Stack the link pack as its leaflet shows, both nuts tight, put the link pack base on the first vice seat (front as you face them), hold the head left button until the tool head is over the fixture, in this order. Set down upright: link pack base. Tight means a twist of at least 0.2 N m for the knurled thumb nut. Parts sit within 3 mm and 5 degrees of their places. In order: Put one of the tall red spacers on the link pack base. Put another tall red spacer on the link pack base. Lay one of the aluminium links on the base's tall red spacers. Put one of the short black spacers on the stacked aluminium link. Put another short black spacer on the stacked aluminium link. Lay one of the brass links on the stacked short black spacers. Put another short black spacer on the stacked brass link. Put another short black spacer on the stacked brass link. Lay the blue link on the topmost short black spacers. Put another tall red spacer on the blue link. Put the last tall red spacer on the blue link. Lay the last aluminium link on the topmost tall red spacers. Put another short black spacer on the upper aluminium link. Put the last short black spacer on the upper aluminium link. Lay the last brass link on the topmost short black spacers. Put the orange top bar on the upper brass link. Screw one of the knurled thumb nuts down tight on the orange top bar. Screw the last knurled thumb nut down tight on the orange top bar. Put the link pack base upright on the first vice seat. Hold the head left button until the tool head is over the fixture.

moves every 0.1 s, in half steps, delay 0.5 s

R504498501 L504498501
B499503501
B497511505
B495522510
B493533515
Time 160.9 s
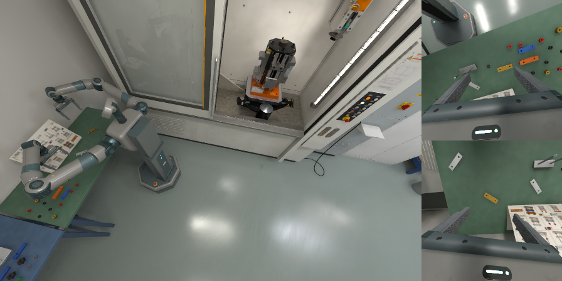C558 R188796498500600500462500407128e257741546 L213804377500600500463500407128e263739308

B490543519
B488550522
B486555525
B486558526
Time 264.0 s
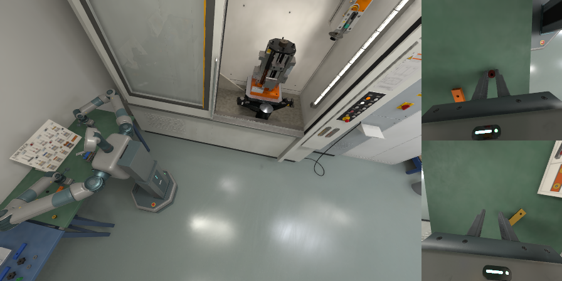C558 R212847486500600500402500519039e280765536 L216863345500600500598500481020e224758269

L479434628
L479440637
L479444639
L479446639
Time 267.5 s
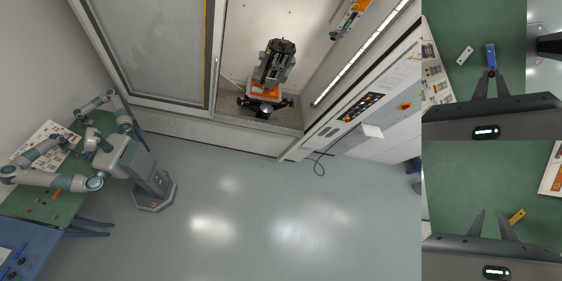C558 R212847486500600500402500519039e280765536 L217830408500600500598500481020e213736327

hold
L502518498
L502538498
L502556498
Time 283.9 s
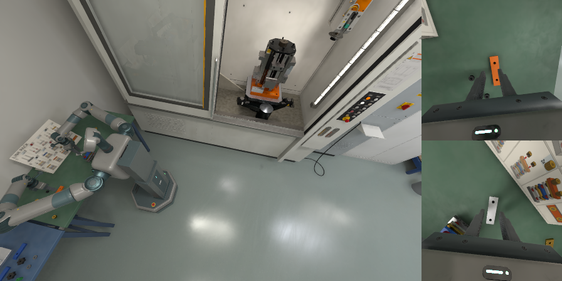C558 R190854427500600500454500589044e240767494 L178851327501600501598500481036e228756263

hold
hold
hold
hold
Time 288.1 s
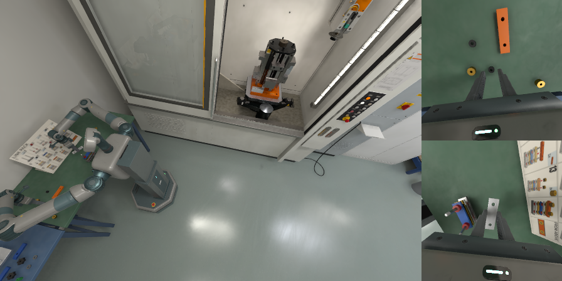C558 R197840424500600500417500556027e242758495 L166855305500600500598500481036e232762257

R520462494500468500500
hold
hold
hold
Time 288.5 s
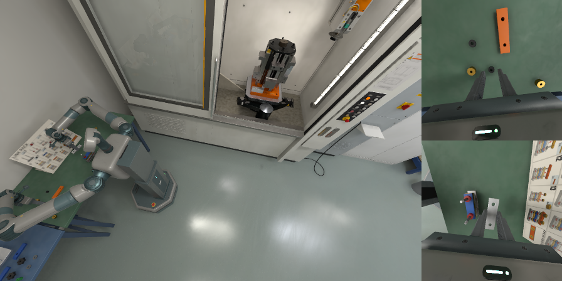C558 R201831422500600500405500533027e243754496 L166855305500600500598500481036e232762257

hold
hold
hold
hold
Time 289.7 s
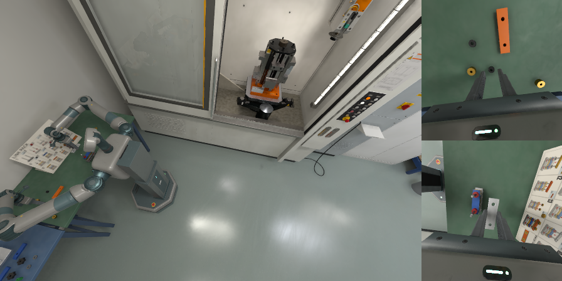C558 R204827421500600500402500519027e244752497 L166855305500600500598500481036e232762257

R539518489
R525520495
R515520497500500498500
R506514499
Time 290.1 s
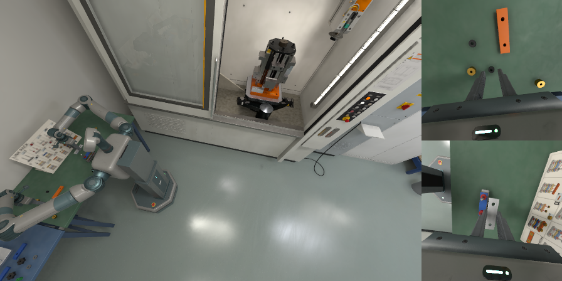C558 R213827418499600500402499519027e245750497 L166855305500600500598500481036e232762257

R504508501
hold
hold
hold
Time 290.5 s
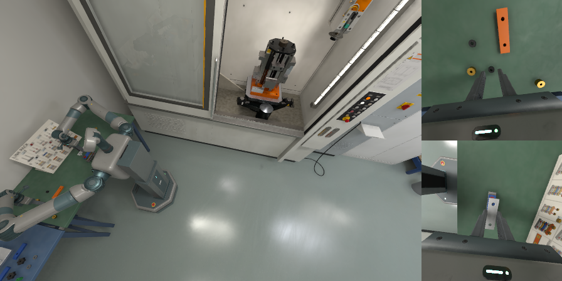C558 R219830416500600500402500519027e244752497 L166855305500600500598500481036e232762257

R502514502
R502528502 L502500502
R502544500 L501518504
R504548501 L503536507
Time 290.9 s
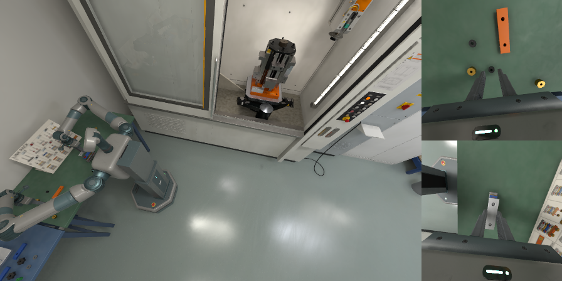C558 R219832416500600500402500519027e244752496 L166855305500600500598500481036e232762257

R504544501 L503544507
R504536501 L503542505
L503526505
L504514503
R502502502
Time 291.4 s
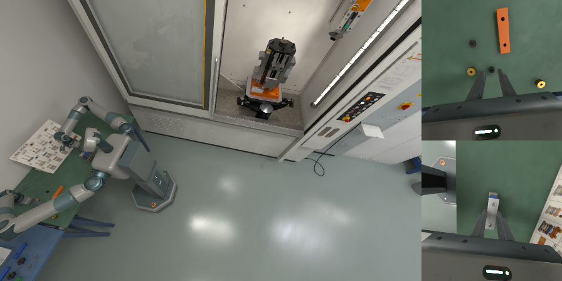C558 R219837416500600500402500519027e243756496 L166856306500600500598500481036e231763257

R502500502500500500519 L502500500502500500476
L502498500
hold
hold
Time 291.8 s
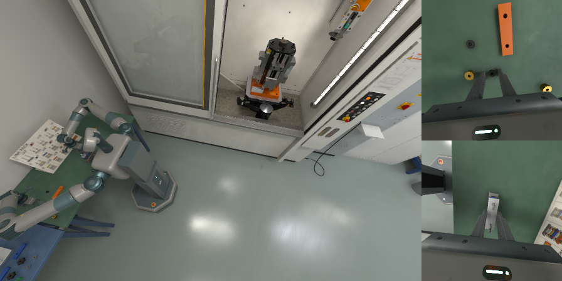C558 R219842416500600500402500519027e242759496 L166863306500600500598500481036e230765258

hold
hold
R507478518 L506470509498500502490e496482507
R511462539 L510446522e498472508
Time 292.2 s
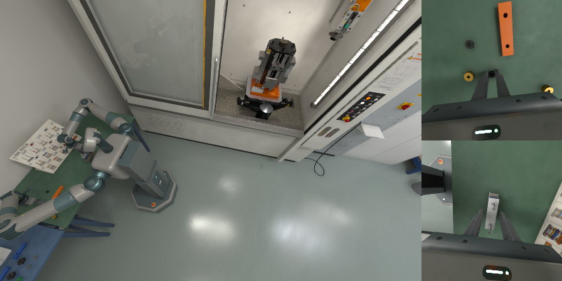C558 R219843416500600500402500519046e242759496 L166863306500600501598500481020e230766258

R515460576 L520430555e492460519
R519474610498502502500 L532430586500500500500e481462533
R509494632500508500500 L541440612e473464546
R490508643500514500500 L545450625e466466557
R470520641500522500500 L546460629e463466566
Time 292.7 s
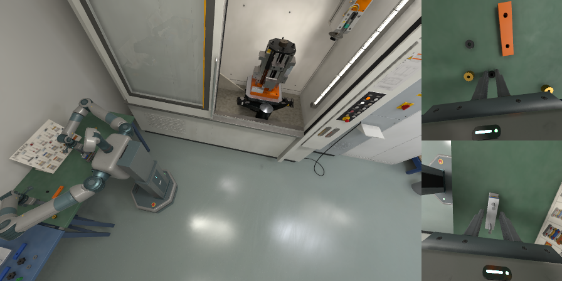C558 R219841417500600501402500519046e243758498 L166861307500600500598500481019e231764258

R455526636500530500500 L545462631
R445532634500534500500 L547464632
R441534631502536500500e542526543 L549464634
R437536632502536500500e534522533 L549466634
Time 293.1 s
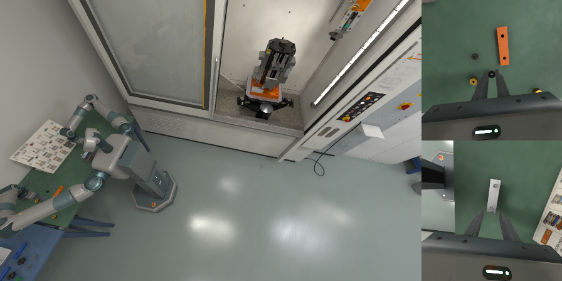C558 R221838434500600500402500521046e255758513 L171851320499600500598501481019e228757263

R436534630502536500500 L547466634
R436534630502536500500 L547466632
R434534628502534502500 L547466632e467474606
R436536626502534502500 L547464632e472470609
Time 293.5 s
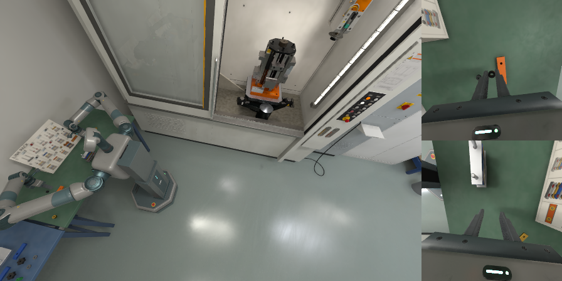C558 R213842455500600499407501536046e264762524 L177845341499600500598501481019e222752274

R440534619502532502500 L547466632e476472613
R449528604502528502500 L549466632e479476614
R459522582502522502500 L547466632e483480617
R473512552502516502500 L547466632e489480618
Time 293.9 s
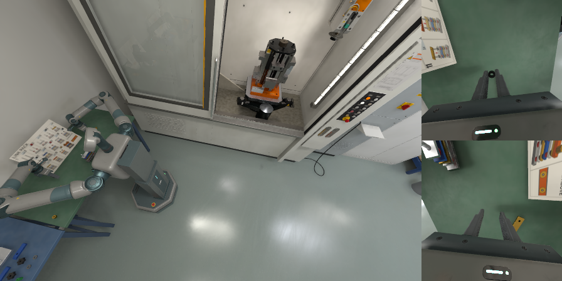C558 R202848476501600499416501554046e268766528 L184840362500600500598500481019e216747289

L548466630e493484619
L547466625e497486618
L544468619e502488613
L539472603
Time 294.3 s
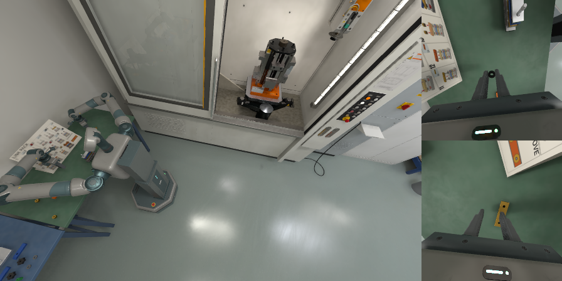C558 R193853494501600499426501567046e269770529 L191835383500600500598500481019e213742307

L531478582
L521484551
L513492525
hold
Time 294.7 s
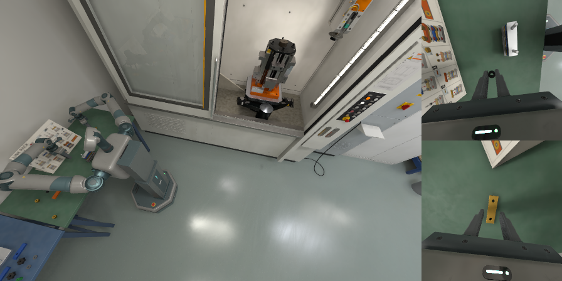C558 R190855499500600499430501571046e269770529 L198830404500600499598500481019e212739325

hold
hold
hold
hold
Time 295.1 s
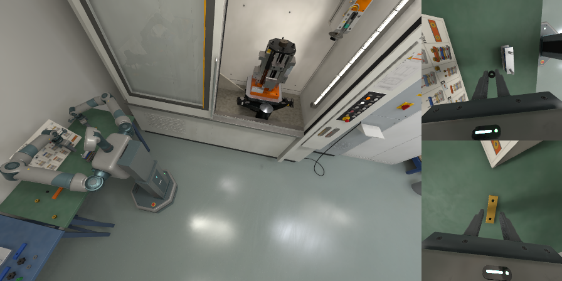C558 R190855499500600500430500571046e269770529 L202827417500600500598500481019e213738335

hold
R501496496 L501498494
L500498492
R501496494
hold
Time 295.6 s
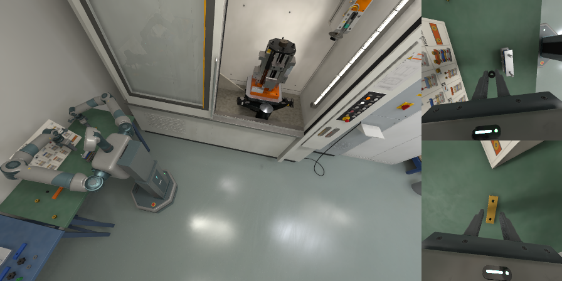C558 R190855499500600500430500571046e269770529 L203827418500600500598500481019e213738335

hold
hold
R500498498 L502498498
hold
hold
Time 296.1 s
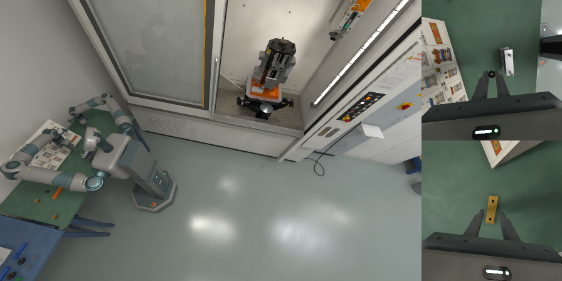C558 R190854499500600500430500571046e269770529 L202827417500600500598500481019e213738335

hold
L516500489
L531500480
L547500470
L556500466
L558502465500500498500
L558504465
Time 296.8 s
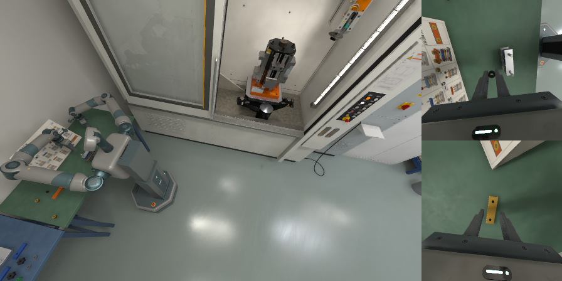C558 R190855499500600500430500571046e268770528 L203827417500600500598500481019e213738335

L549512469e503494484
L538518475
L523522484
L514520491
